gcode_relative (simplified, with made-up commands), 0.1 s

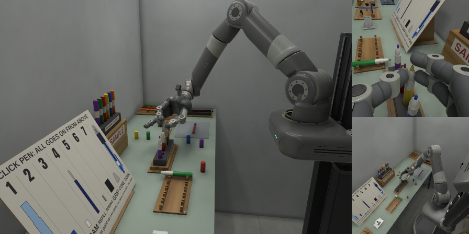R 566 -69 145, 30 89 -36, 95 -31 4, 7, tips 0 -15 175, 30 8 176, 0 16 178, -30 95 177. Base. Camera 365 950 522, 15 -94 -32, -99 -15 -1

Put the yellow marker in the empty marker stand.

G91 G1 X0.1 Y-0.1 Z-3.6 A0.0 B0.0 C0.0 S0.0
